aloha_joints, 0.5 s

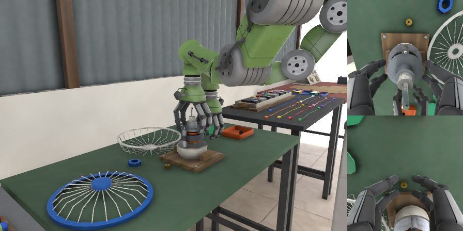R joints -11 -16 38 69 144 111 -25, 430 -130 816, 0 0 -100, -100 0 0, 28, tips 18 -22 146, 18 22 147, -18 21 147, -18 -22 147. L joints -30 -14 45 71 136 126 -15, 412 6 883, 0 0 -100, 100 -2 0, 83, tips 19 50 146, 18 -49 147, -18 -49 147, -18 49 147. Torso joints 816. Base. Camera -145 733 1143, 65 -73 -23, -75 -66 -1
[-0.525, -0.252, 0.780, 1.234, 2.370, 2.191, -0.264, 0.66, 0.019, 0.050, 0.146, 0.018, -0.049, 0.147, -0.018, -0.049, 0.147, -0.018, 0.049, 0.147, -0.191, -0.286, 0.670, 1.207, 2.511, 1.939, -0.437, 0.22, 0.018, -0.022, 0.146, 0.018, 0.022, 0.147, -0.018, 0.021, 0.147, -0.018, -0.022, 0.147, 0.816, 0.000, 0.000, 0.000]

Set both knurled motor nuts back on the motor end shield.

[-0.490, -0.312, 0.888, 1.261, 2.289, 2.316, -0.379, 0.40, 0.019, 0.032, 0.146, 0.018, -0.031, 0.147, -0.018, -0.031, 0.147, -0.018, 0.031, 0.147, -0.191, -0.286, 0.670, 1.207, 2.511, 1.939, -0.437, 0.22, 0.018, -0.021, 0.146, 0.018, 0.022, 0.147, -0.018, 0.022, 0.147, -0.018, -0.021, 0.147, 0.816, 0.000, 0.000, 0.000]
